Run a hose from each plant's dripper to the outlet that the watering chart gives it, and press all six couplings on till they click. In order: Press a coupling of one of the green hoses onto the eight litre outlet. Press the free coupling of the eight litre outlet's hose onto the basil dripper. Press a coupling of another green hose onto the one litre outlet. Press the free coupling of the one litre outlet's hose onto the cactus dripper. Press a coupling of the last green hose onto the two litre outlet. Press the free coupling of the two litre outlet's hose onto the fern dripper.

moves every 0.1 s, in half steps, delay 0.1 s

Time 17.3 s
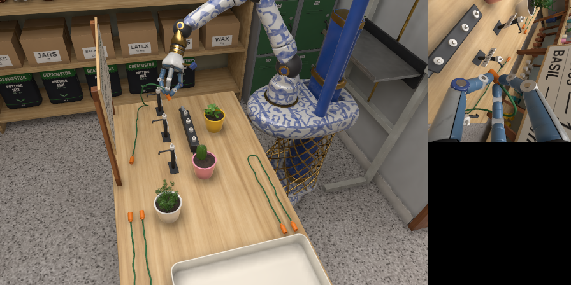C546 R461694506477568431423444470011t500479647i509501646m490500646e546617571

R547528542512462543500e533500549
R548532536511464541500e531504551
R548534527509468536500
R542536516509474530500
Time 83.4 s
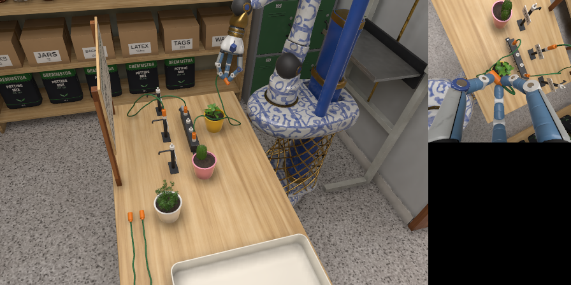C546 R515675509479590462417503556012t500481646i509505645m490504645e599606569

R401512559538476548500
R397518548538476546500
R395526537538478544500
R393530528537480542500
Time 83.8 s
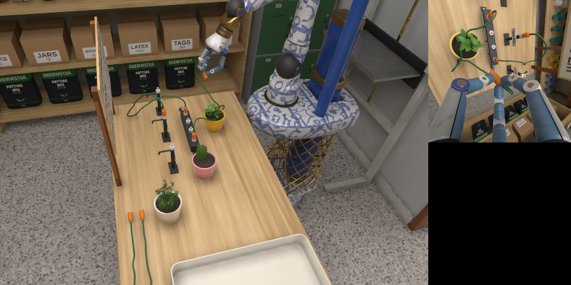C546 R493677521455587479414464536012t500481646i509505645m490504645e597605565

R394532521535482539500
R395534517534484535500
R402534512531486530500
R411532507526490525500
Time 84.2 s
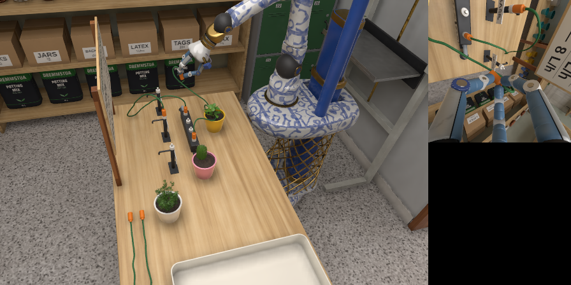C546 R471684525436577493423437513012t500481646i509505645m490504645e585604554

R422528505521492520500
R430526503515494515500
R442520503512496510500
R455516504509496508500
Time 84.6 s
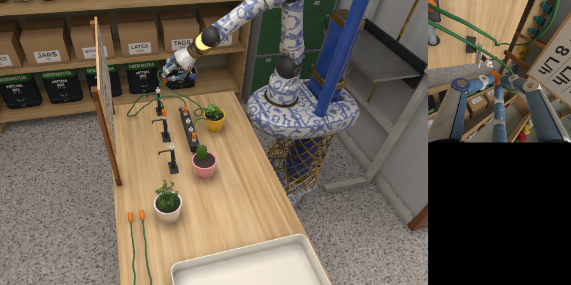C546 R456690526428569499431428500012t500481646i509505645m490505645e572606543

R465510501
R473508501
R485504501
hold
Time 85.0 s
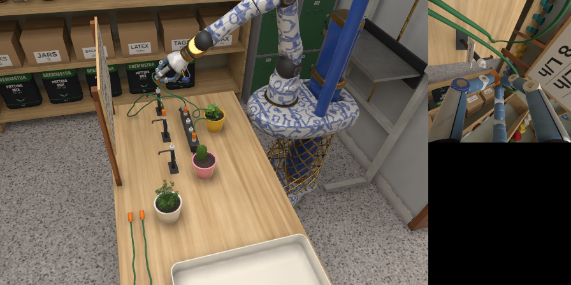C546 R449692526426567500433426497012t500481646i509505645m490505645e565608539

hold
hold
hold
R500506502497502504500
R502514502495502507500
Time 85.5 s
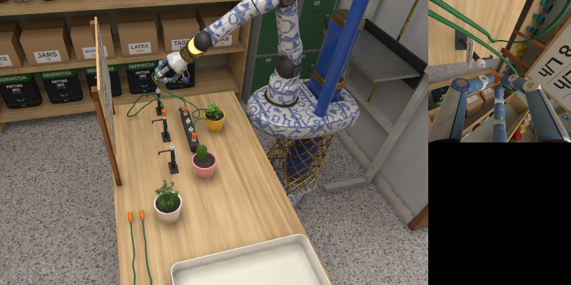C546 R449692526426567500433426497012t500481646i509505645m490505645e564608538

R502524502495500507500
R502522502497500507500
R502516502
R500508500
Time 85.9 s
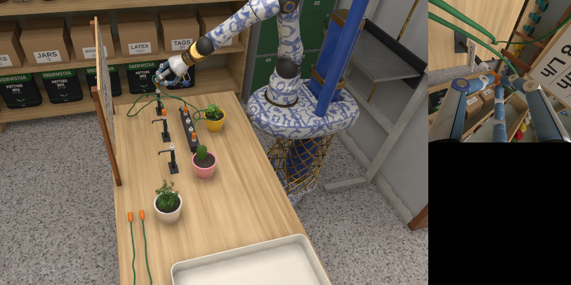C546 R449696527423563498437423500012t500481646i509505645m490505645e565610528

R499510504
R500512502
R500512500
R502514500
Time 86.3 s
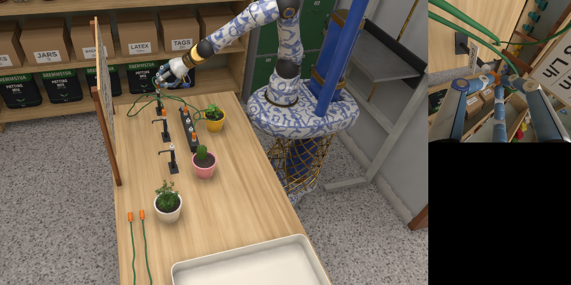C546 R449698527422563498437422500012t500481646i509505645m490505645e564612524

R502516500
R502518500500500500500
R500520500
R500520500i494496497m507494496
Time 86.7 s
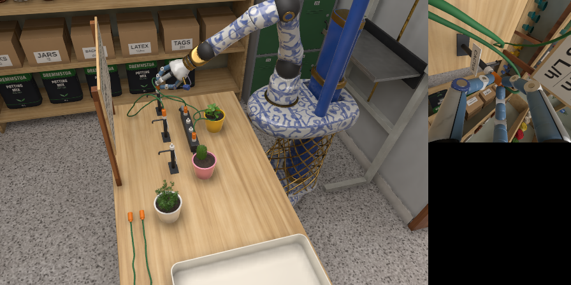C546 R450700527422562498438422500014t500481646i509508645m490509646e564613520

Ri494494497m507492496
hold
R498504500
R496496499
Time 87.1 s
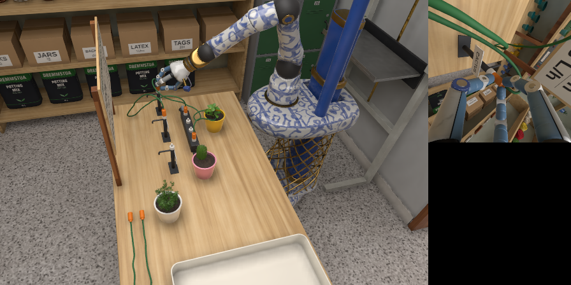C546 R450702527421562498438421500015t500481646i509509645m489510646e563614518

R496490499
R498488502
R498490500500500500500i494499498m507497497
R500494500i494501498m507500497
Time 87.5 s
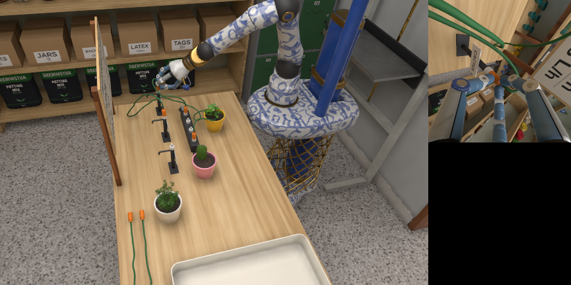C546 R449700527422562498438422500011t500481646i509503645m489504645e564613522

Rm506501498
Rt500501501
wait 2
Rt500490499i509505499m492505499
Rt500487498
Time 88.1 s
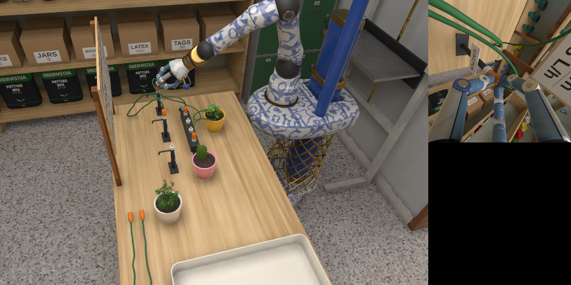C546 R449699527422562498438422500010t500481647i509503645m490504645e564613522

Rt500488497m491504499
Rt500494500i509505501m492505501
Rt500501501i504503502m497503502
Ri501502502m500502502
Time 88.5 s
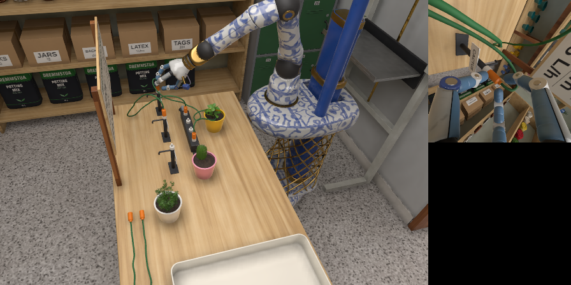C546 R449699527422562498438422500032t500468645i518508644m481508644e564613522

Rt500503500i499501502
Rt500502500
Ri499500501m501500500
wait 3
R510490500
